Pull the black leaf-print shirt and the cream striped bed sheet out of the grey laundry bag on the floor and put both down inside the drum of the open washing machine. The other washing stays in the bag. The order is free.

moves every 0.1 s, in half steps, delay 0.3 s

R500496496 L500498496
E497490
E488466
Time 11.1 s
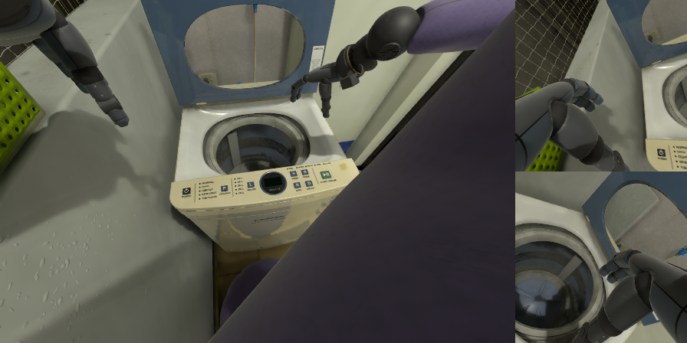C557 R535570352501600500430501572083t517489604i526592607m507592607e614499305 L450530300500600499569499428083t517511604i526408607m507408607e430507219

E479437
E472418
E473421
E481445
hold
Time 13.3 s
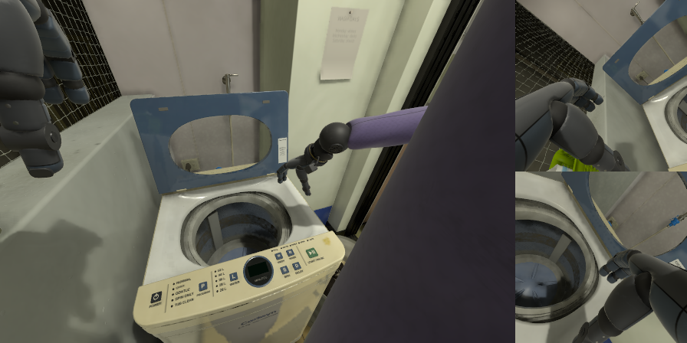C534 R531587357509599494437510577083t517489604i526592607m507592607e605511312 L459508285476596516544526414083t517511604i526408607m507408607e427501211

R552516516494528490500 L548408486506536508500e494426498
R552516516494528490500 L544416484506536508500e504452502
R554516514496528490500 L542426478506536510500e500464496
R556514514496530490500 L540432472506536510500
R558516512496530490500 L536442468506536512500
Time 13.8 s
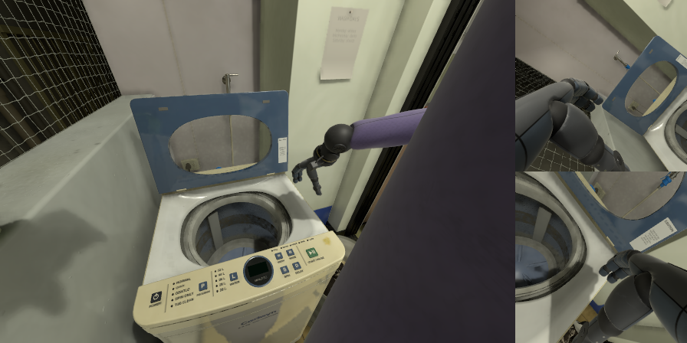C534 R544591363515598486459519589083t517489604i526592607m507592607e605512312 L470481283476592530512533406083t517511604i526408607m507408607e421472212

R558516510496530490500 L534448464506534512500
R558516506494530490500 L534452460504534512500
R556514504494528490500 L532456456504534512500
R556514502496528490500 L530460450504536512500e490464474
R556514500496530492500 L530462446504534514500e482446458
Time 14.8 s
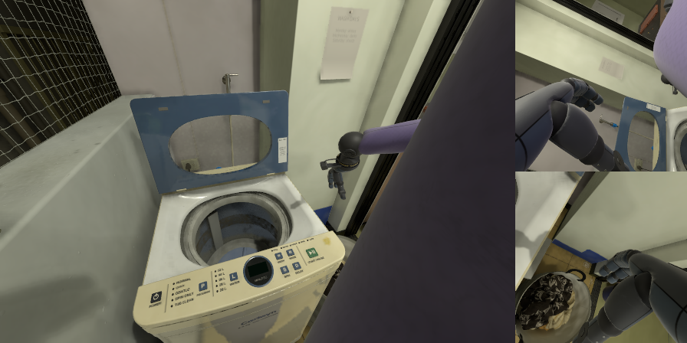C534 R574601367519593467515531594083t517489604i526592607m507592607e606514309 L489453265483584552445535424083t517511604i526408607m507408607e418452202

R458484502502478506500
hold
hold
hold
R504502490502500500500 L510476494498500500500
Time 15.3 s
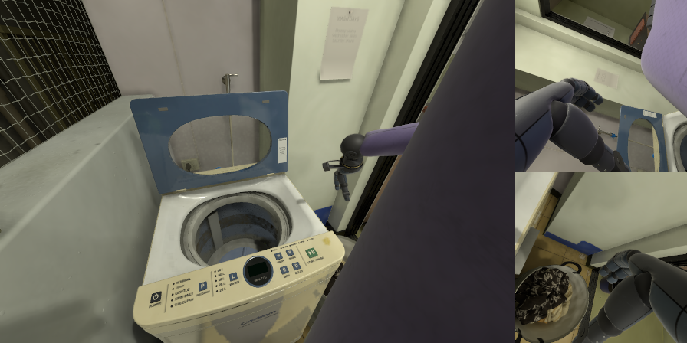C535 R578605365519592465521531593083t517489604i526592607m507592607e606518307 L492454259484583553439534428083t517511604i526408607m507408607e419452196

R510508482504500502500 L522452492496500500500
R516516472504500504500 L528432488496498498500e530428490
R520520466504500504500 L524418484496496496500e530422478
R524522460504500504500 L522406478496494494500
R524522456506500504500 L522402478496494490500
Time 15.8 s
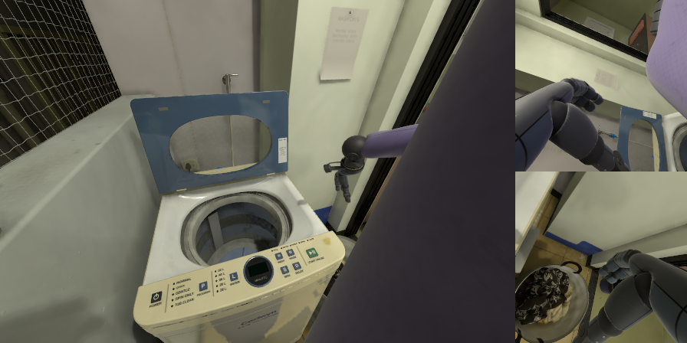C534 R578603365518592466522530593083t517489604i526592607m507592607e607515308 L493447261485584552439533428083t517511604i526408607m507408607e419445200

R528524452506500504500 L522400482498490488500
R530524448506500506500 L524398484500488486500
R534522446506500506500 L526402486502486484500
R536520440506500506500 L522406492504484482500
R536516440506500504500 L516414500506482482500
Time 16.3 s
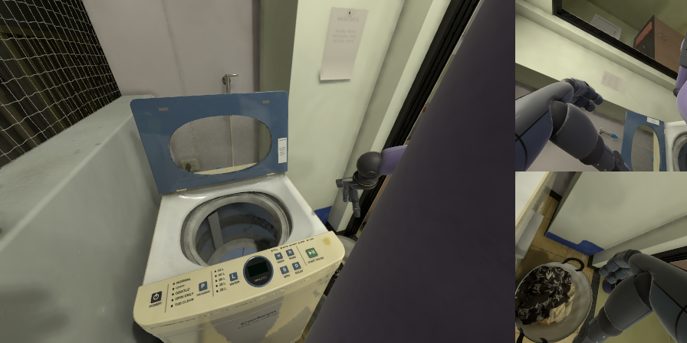C534 R584610355515594470520527594083t517489604i526592607m507592607e612515301 L499423258488587548445534423083t517511604i526408607m507408607e429427196

R538514438504500504500e528492456 L512422506506480480500
R538512436504500506500e528492454 L504432514506480480500
R540510434506502506500e528492446 L492442520506480480500
R540506434506502504500e526494440 L478452526506480478500
R538502436506502504500 L466462530506482478500
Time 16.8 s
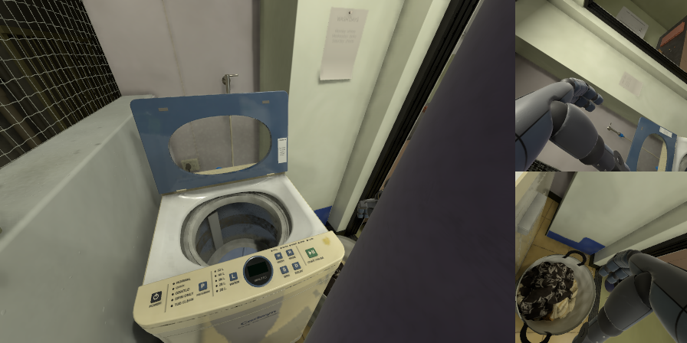C535 R595619339510596475518523596083t517489604i526592607m507592607e622517287 L506402255494587549465544417083t517511604i526408607m507408607e443417191

R536500436504502504500 L458472536506484478500
R536500438504500504500 L456482544504486478500
R532500442504500504500 L458494552504486478500
R530498446504502502500 L460504558504488480500e494514518
R526500452504502502500 L462512564502492482500e492518522
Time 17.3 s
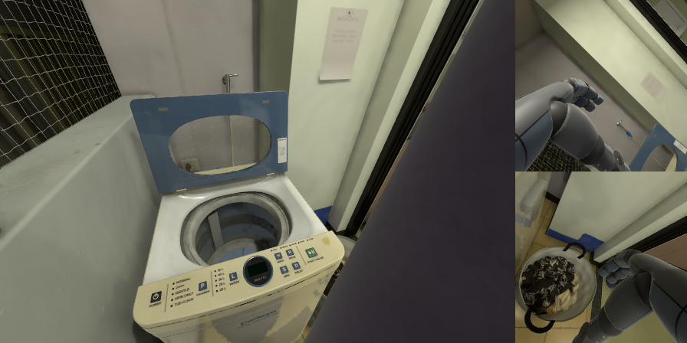C535 R605621322506598479519520596083t517489604i526592607m507592607e628515271 L499390263503585552489552415083t517511604i526408607m507408607e447415192

R520500458504502502500 L466520564502494484500e492518522
R516504466504500502500 L470530564500496484500e492518518
R510508476 L476536558500500486500e492516514
R504506486502500500500 L484536548500500490500e492512510
L490532534498500494500e494512510
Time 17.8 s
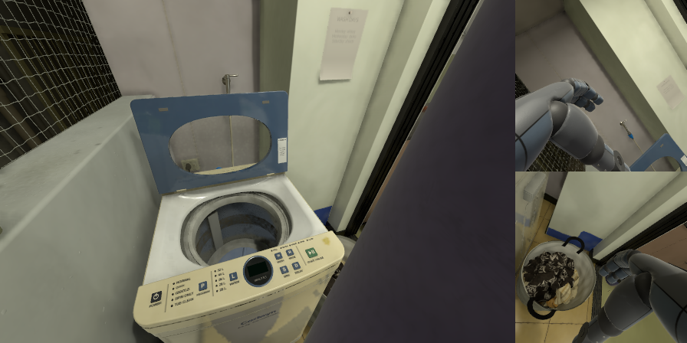C535 R612621309503598482519517597083t517489604i526592607m507592607e630513256 L489392280513583555507554416083t517511604i526408607m507408607e445419197

L496520516
hold
hold
hold
hold
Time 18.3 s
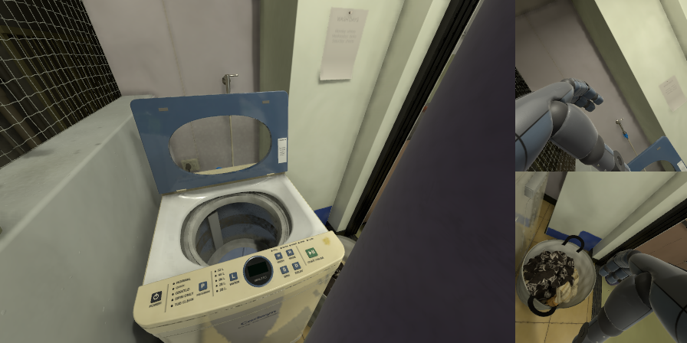C535 R613623306502599484519515597083t517489604i526592607m507592607e630515252 L485401292519582554512552416083t517511604i526408607m507408607e444423200

hold
R500496496 L500496494
R502494496 L500494492
hold
hold
hold
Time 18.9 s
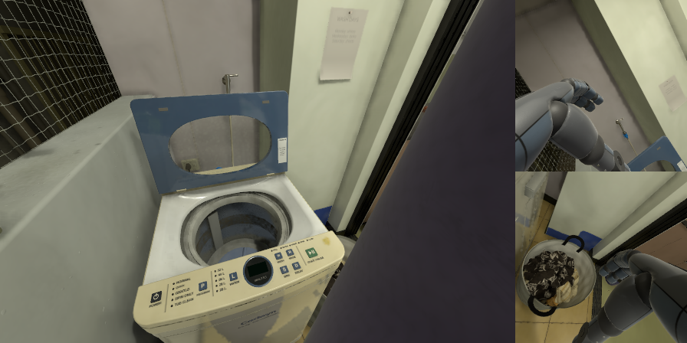C535 R613623306502599484519515597083t517489604i526592607m507592607e630514252 L485401292519582554511552416083t517511604i526408607m507408607e444423200

hold
R498502498 L500504496
R500510498e496518490 L500512496e496524510
R500520498e494532482 L498520496e498540518
R500528498e492540482 L498530496e500548518
R500536498e492546486 L498536496e496550514
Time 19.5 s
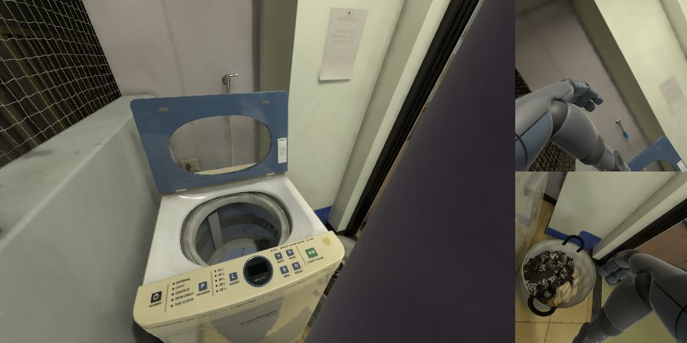C535 R613623305502599484519515597083t517489604i526592607m507592607e630514252 L485401292519582554511552416083t517511604i526408607m507408607e443423200

R500544496e488552486 L500544496e494556514
R500550498e484558488 L500550496e490560516
R500546498e488552490 L500546496e492554512
R502538498e492546492 L500540496e496548510
R502536498e494544494 L500538496e498546510
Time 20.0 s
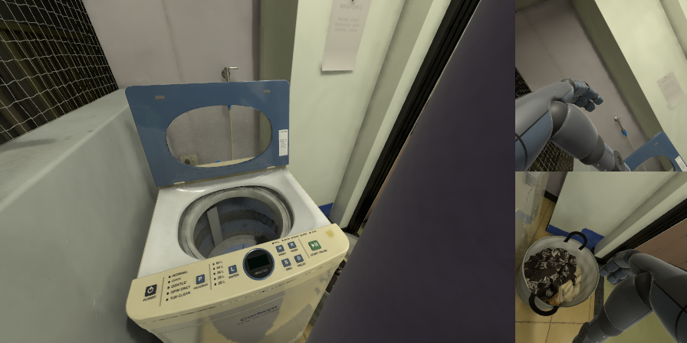C536 R611624306502599484519516597083t517489604i526592607m507592607e624518248 L483402292519582554512552416083t517511604i526408607m507408607e440428205

R500538498e492544496 L500538496e496548510
R500538498e492544496 L500538496e496546510
R500534498e494540496 L500534496e498542508
R500534498e494540496 L500534496e498542508
R500534498e494540496 L500536496e498542508
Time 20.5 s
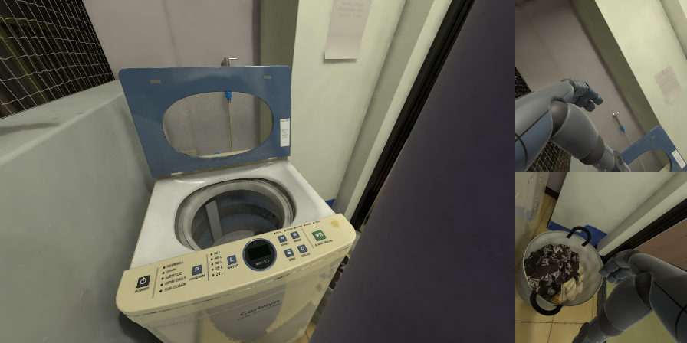C534 R613619309502599484520516597083t517489604i526592607m507592607e623513249 L484398297520582553511552415083t517511604i526408607m507408607e439423213

R500538498e492542496 L500540496e496546508
R500538498e492542498 L500538496e496546510
R502536498e492540498 L500536496e496544510
R502536498e492538498 L500534496e496542508
R500536498e492538498 L500534494e496542508
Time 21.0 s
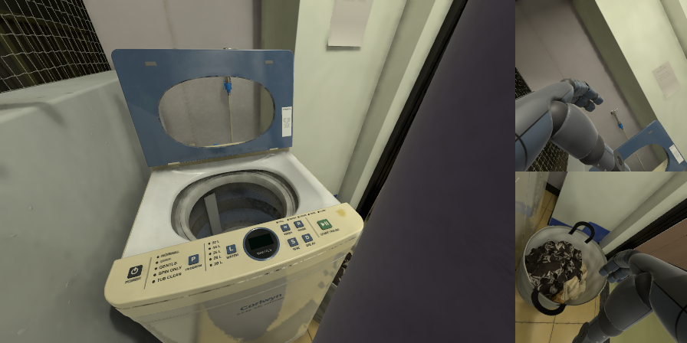C535 R613622304502599484519516597083t517489604i526592607m507592607e622516244 L484401292519582554511552416083t517511604i526408607m507408607e439427209

R500536498500500498500e492540498 L500538494e494544510
R500536498e492540498 L500538496500500498500e496544510
R500536498e492540498 L500538498e498544510
R500540498e490542498 L502538496e496546512
R500540498e490542498 L502538494e496544512
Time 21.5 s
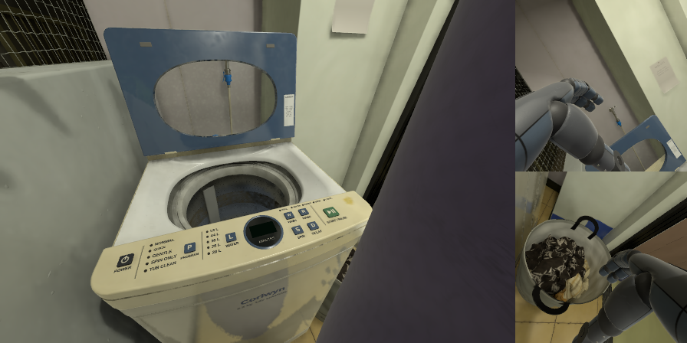C534 R614621306503599483519516597083t517489604i526592607m507592607e621515245 L485400293519582554511552416083t517511604i526408607m507408607e439428213

R502540498e490542498 L500540494e494546512
R500540498e490542500 L500540496e494548514
R500538498e490540500 L502538496e496544514
R500538498e488540498 L502538494e496544514
R500534498e490538498 L502532494e498542514
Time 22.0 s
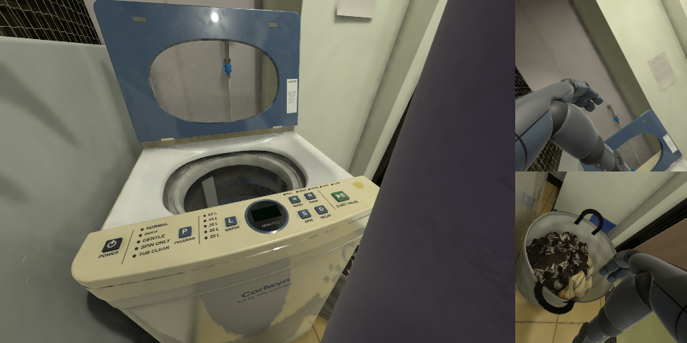C534 R616623305503599483518516597083t517489604i526592607m507592607e621518243 L487402290519582554513552416083t517511604i526408607m507408607e441432213

R500526498e492532496 L502524494e504536512
R500516500e494524496 L504516494500500502500e504526510
R500508498e494514496 L504508494e506516510
R500502498502500502500
R500500498
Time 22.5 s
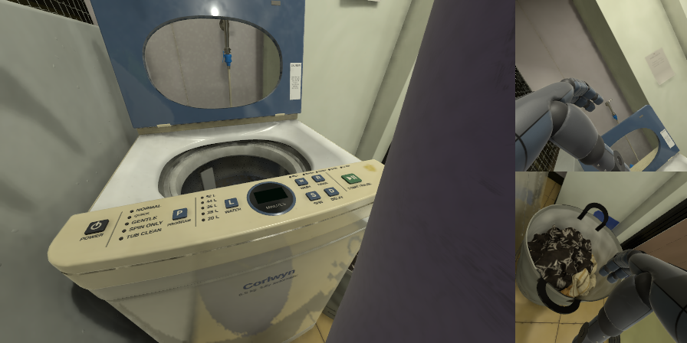C534 R622618300503599483520516597083t517489604i526592607m507592607e624513237 L493397287520582553511552415083t517511604i526408607m507408607e445427214

R500498498500500500500 L498498496
hold
hold
Re504498506
Re514490520
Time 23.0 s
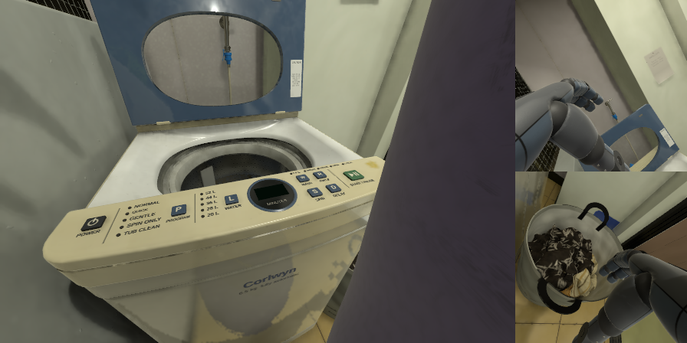C535 R617617304502599484519516597083t517489604i526592607m507592607e618513241 L489396290519582553511552415083t517511604i526408607m507408607e441428219

Re518486526
Re518484528
R500498498e518484530
Re518484532
Re516484532
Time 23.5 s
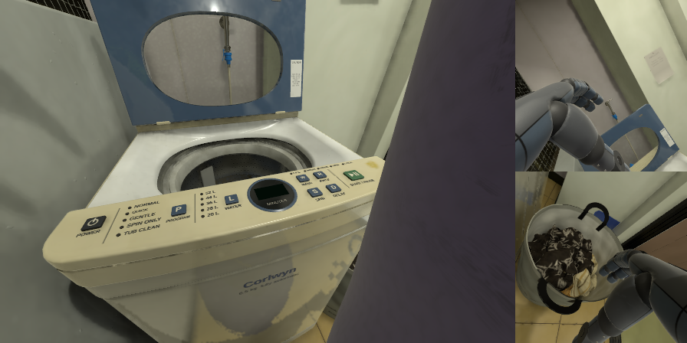C535 R617617304502599484519516597083t517489604i526592607m507592607e621511244 L489396290519582553511552415083t517511604i526408607m507408607e441428219

R500498498e514484530 L502498496
Re514484536
Re514482538
R500498498e512484540
R498502498t500504501i500495500m500495500e506494528
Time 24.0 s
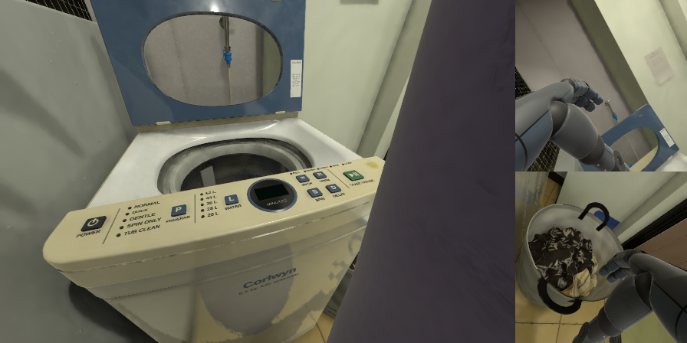C535 R617617304502599484519515597083t517489604i526592607m507592607e626506254 L489396290519582553511552415083t517511604i526408607m507408607e441428219

R498510498504498496500e496510506
R496522496508494492500i500495500m500495500e482534480
R494538492512492488500t500507501i500495500m500495500e466554462 L500496496502500500500
R490554492514490484500i500495500m500495500e448574454
R486568492514486482500t500506500i500495500m500495500e430588454 L500498496
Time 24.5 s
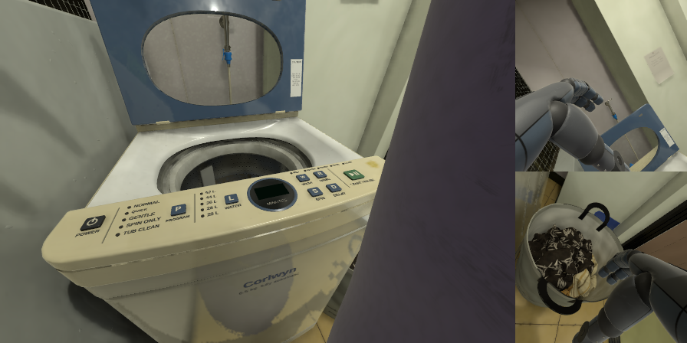C535 R617620304506599487517512598079t517493605i526587607m507587607e626507257 L489395290519582553511552415083t517511604i526408607m507408607e441427218

R486574492512486482500t500504500i500495500m500495500e416592462
R486574488510488482500t500503500i500495500m500495500e422580490
R486570490508490484500t500504500i500495500m500495500e438564522
R490558496508490486500t500504500i500495500m500495500
R494548498506494490500t500504500i500495500m500495500
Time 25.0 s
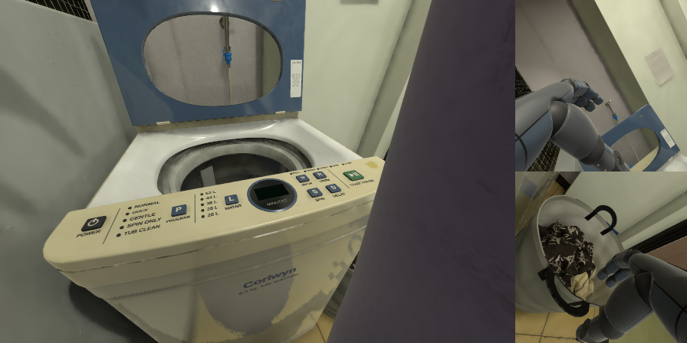C535 R615636303520598499508500600065t517500606i526581607m507581607e612524248 L489396291519582554511553416083t517511604i526408607m507408607e441428219

R498536500504496494500t500504500i500495500m500495500
R500526502504498496500t500504500i500495500m500495500
R502518500t500504500i500495500m500495500
R500512500500502498500t500504500i500495500m500495500
R502506500500502498500t500504500i500495500m500495500
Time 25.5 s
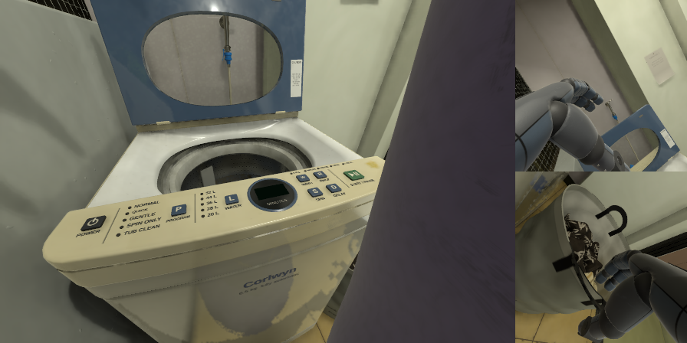C535 R613650302529596506502494600053t517505606i526574607m507574607e598537256 L489396291519582554511553416083t517511604i526408607m507408607e441428219

R500502498t500504500i500495500m500495500
Rt500504500i500495500m500495500
Rt500504500i500495500m500495500
Rt500504500i500495500m500495500
Rt500504500i500495500m500495500
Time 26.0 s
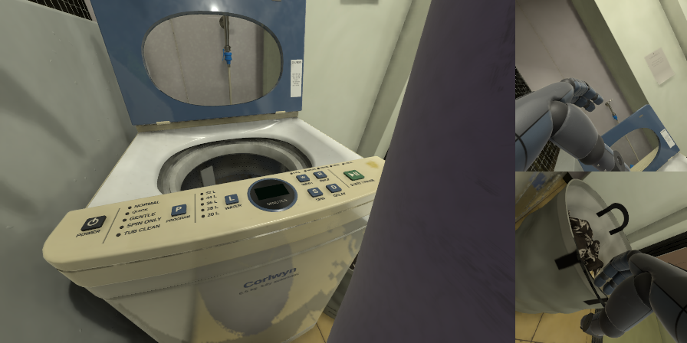C535 R613653303530595506502493600039t517511606i526565607m507565607e593541261 L489396291519582554511553416083t517511604i526408607m507408607e441428219

Rt500505500i500495500m500495500
Rt500505500i500495500m500495500
Rt500505500i500495500m500495500
Rt500505500i500495500m500495500
Rt500505500i500495500m500495500
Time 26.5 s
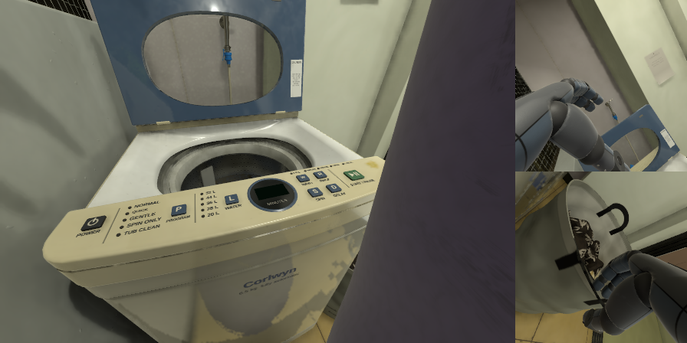C535 R613653303530595506502493600027t517517606i526559607m507559607e593541261 L489396291519582554511553416083t517511604i526408607m507408607e441428219

Rt500505500i500494500m500494500
Rt500505500i500494500m500494500
Rt500506500i500494500m500494500
Rt500506500i500494500m500494500
Rt499506499i500493499m500493499
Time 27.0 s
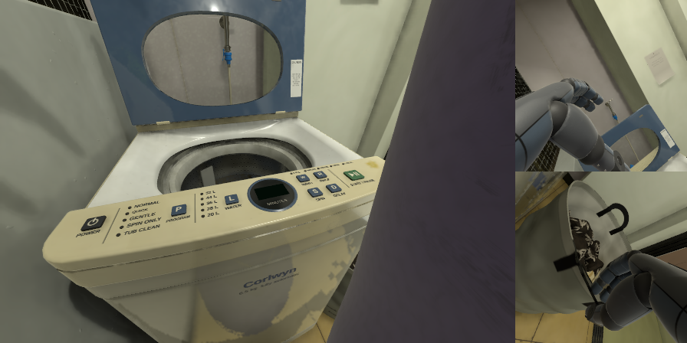C535 R613653303530595506502493600013t517524606i526552607m507552607e593541261 L489396291519582554511553416083t517511604i526408607m507408607e441428219

Rt499506499i500493499m500493499
Rt500506500i500493499m500493499
hold
Rt501507498i500494497m500495498
Rt502522491i500484491m500489495
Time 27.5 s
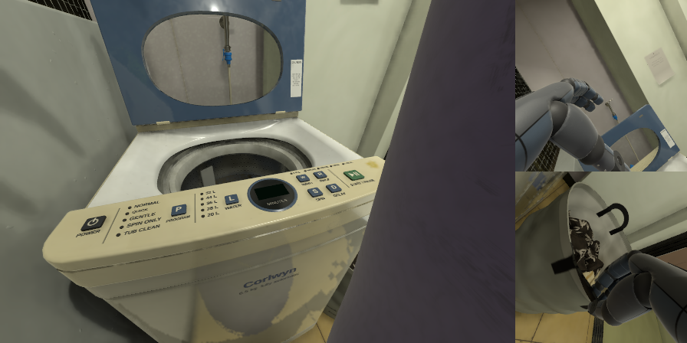C535 R613653303530595506502493600000t517530606i526545608m507545608e593541261 L489396291519582554511553416083t517511604i526408607m507408607e441428219

Rt504533483i500477485m500485492
Rt505536480i500475482m500484491
Rt504534481i500476483
hold
Rt504532482
hold
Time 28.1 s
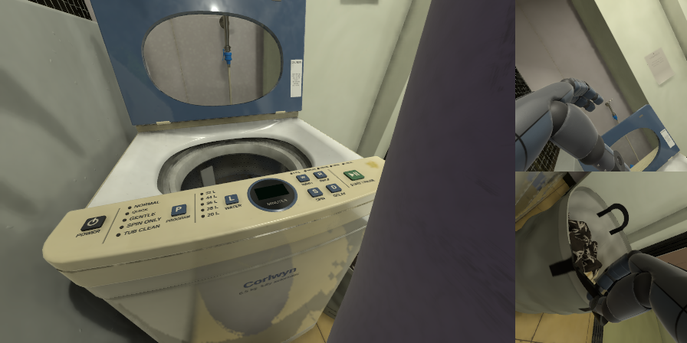C535 R613653303530595506502493600000t518534605i526541607m507541607e593541261 L489396291519582554511553416083t517511604i526408607m507408607e441428219

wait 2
R500496502
R500492504
R502488506
R502488506
R502488506
R500488506
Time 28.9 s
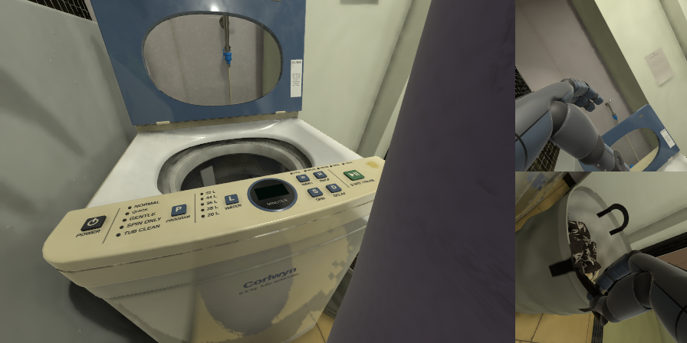C535 R613652303530595506502493600000t518534605i526541607m507541607e594540260 L489396291519582554511553416083t517511604i526408607m507408607e441428219

R500488504
R500486504
R500486506
R502488506
R502488506
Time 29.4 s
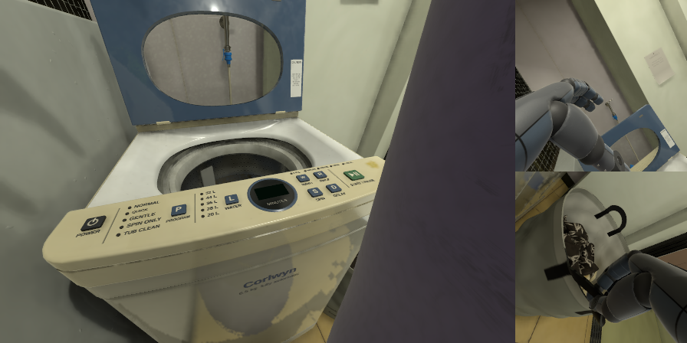C535 R613650305530595506502493600000t518534605i526541607m507541607e597539258 L489396291519582554511553416083t517511604i526408607m507408607e441428219

R500486506
R500486506
R500488506
R502486506
R502486506
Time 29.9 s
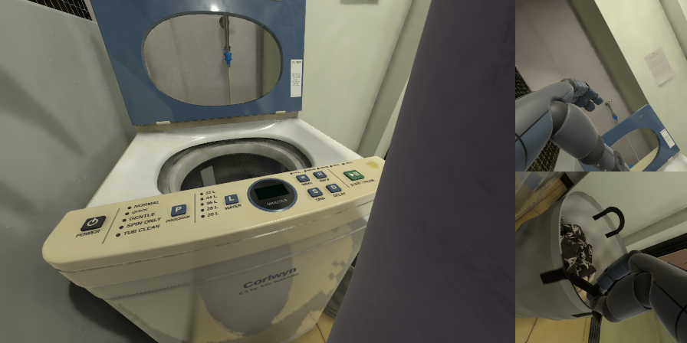C535 R613647307531595506502493600000t518534605i526541607m507541607e599537256 L489396291519582554511553416083t517511604i526408607m507408607e441428218

R502486506
R500484506
R500482504
R500484504
R500484506
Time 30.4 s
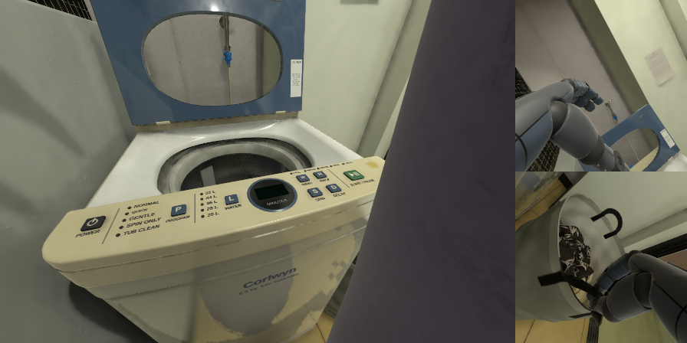C535 R613645309531595506502493600000t518534605i526541607m507541607e600536255 L489396290519582554511553416083t517511604i526408607m507408607e441428218

R500484506502498502500
R500484506
R500484506
R500484506
R502484504
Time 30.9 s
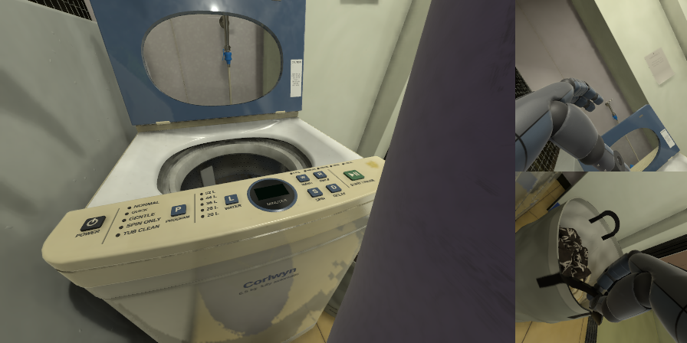C535 R613642311530595506502493600000t518534605i526541607m507541607e602534254 L489396290519582554511553416083t517511604i526408607m507408607e441428218

R500484506e502498492
R500484506
R498484504
R500484504
R500484504
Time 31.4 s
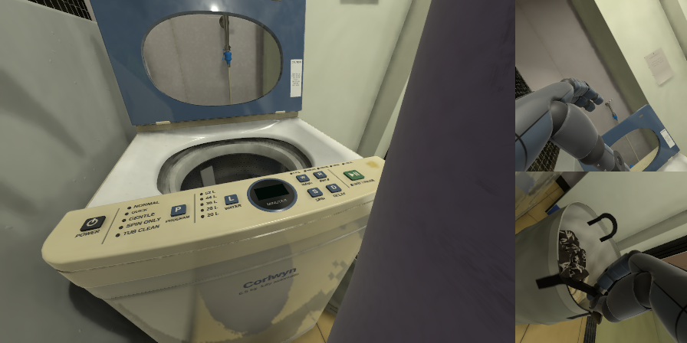C535 R613640313530595507502492600000t518534605i526541607m507541607e603533253 L489396290519582554511553416083t517511604i526408607m507408607e441428218

R500484504
R502484504
R502482506
R500482506
hold
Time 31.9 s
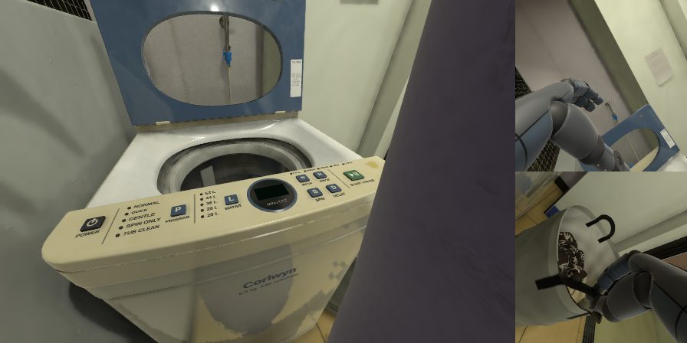C535 R613637315530595507502492600000t518534605i526541607m507541607e604532252 L489396290519582554511553416083t517511604i526408607m507408607e441428218

hold
hold
hold
hold
hold
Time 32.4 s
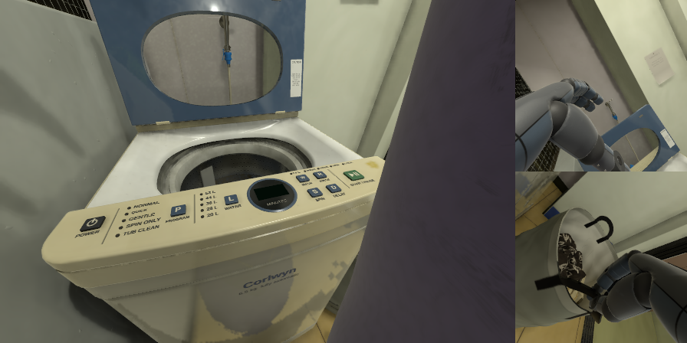C535 R613636316530595507502492600000t518534605i526541607m507541607e605531253 L489396290519582554511553416083t517511604i526408607m507408607e441428218

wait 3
R500492496500502498500
R500488500502506492500
R498484504506508486500
R498476510504512484500
R500466518502516482500
R502456528498516486500
R504448532494514492500
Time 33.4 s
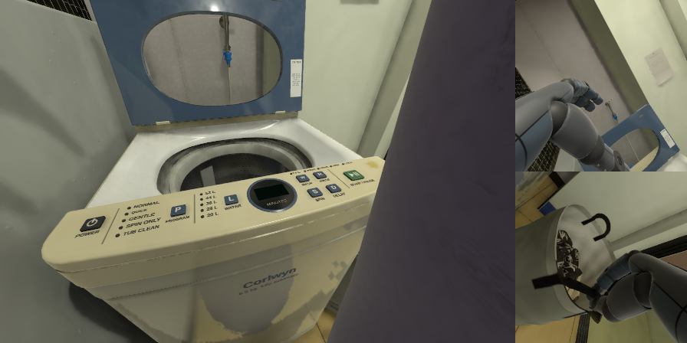C535 R613635317536593507505491599000t518534605i526541607m507541607e605532252 L489396290519582554511553416083t517511604i526408607m507408607e441428218

R508442534492512500500
R508440536490510508500
R510436536492506516500
R508436534494500522500
R508434532498496526500
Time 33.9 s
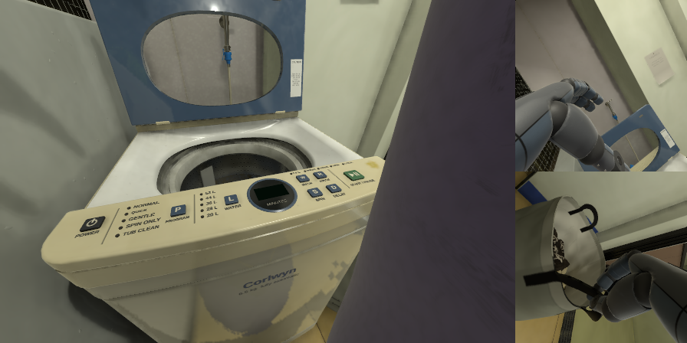C535 R614624325544590498518494598000t518535605i526541607m507541607e610528256 L489396290519582554511553416083t517511604i526408607m507408607e441428218

R510434530504494528500
R510434526508492528500
R508434524512490524500
R508432524516492520500
R508432522518494516500
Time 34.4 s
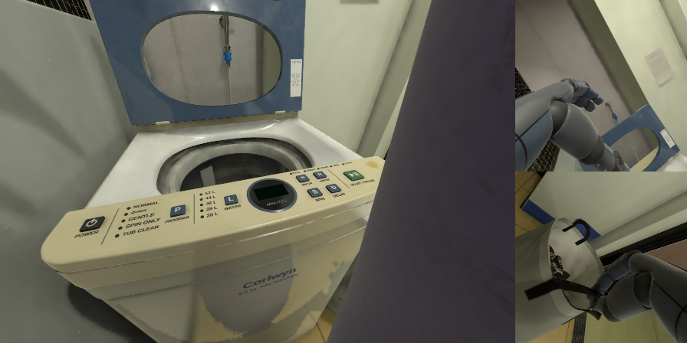C535 R617610334524597496516500599000t518535605i526542607m507542607e622514261 L489396290519582554511553416083t517511604i526408607m507408607e441428218

R508432522516494512500
R508432522516494508500
R506434522514496504500e512476500
R506436520510498502500e512476504
R506442518508500502500e512476510
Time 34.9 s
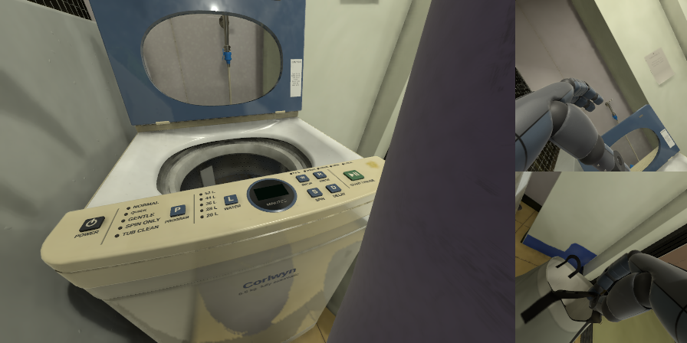C535 R618598340511599509511490599000t518535605i526542607m507542607e625507258 L489396290519582554511553416083t517511604i526408607m507408607e441428218

R504452514e510480512
R502464510502500500500e510480518
R500472506e508484518
Re506488514
hold
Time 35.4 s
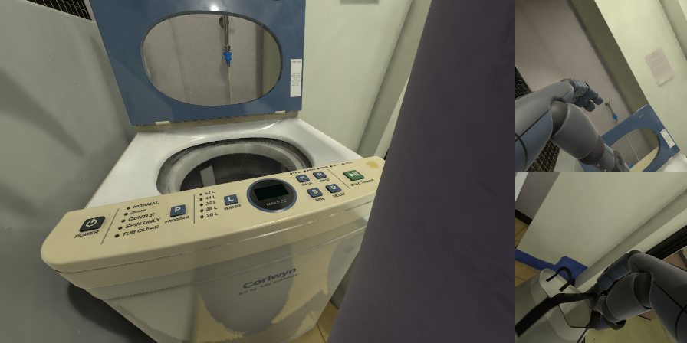C535 R620585346510598517509482598000t518535605i526541607m507541607e628501257 L489396290519582554511553416083t517511604i526408607m507408607e441428218

hold
hold
hold
hold
hold
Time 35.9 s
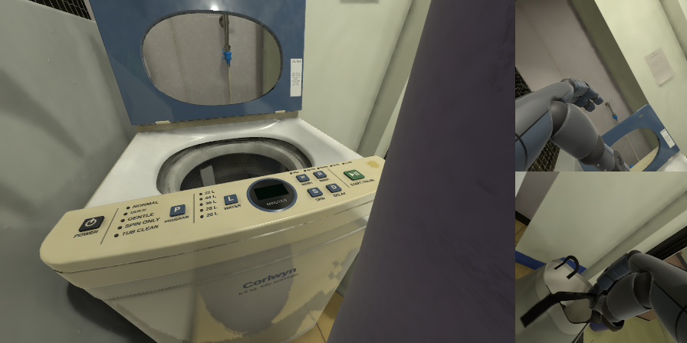C535 R620584347510598517509482598000t518535605i526542607m507542607e629500258 L489395290519582554511553416083t517511604i526408607m507408607e441428218

hold
hold
hold
hold
hold
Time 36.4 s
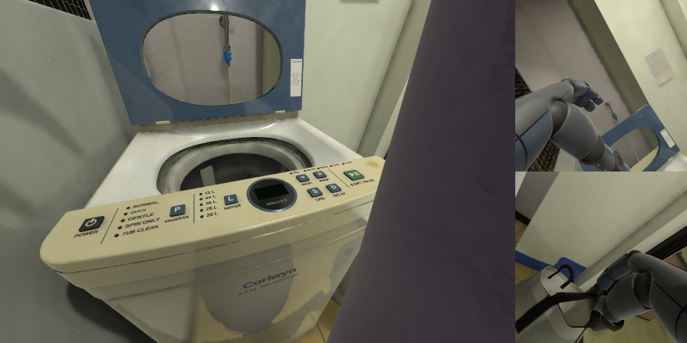C535 R620584347510598517509482598000t518535605i526541607m507541607e629500258 L489395290519582554511553416083t517511604i526408607m507408607e441428218

hold
hold
hold
hold
hold
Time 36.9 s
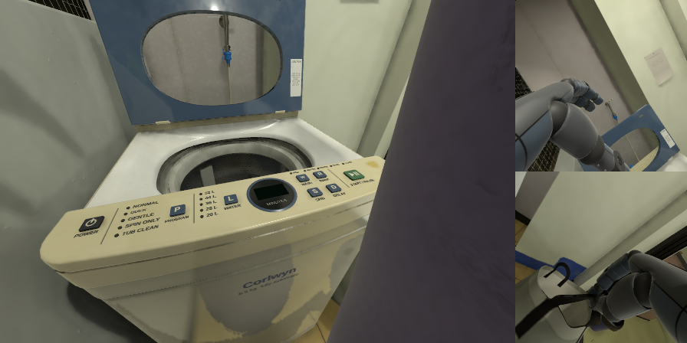C535 R620584347510598517509482598000t518535605i526541607m507541607e628500258 L489395290519582554511553416083t517511604i526408607m507408607e441428218

hold
R500486496
hold
hold
hold
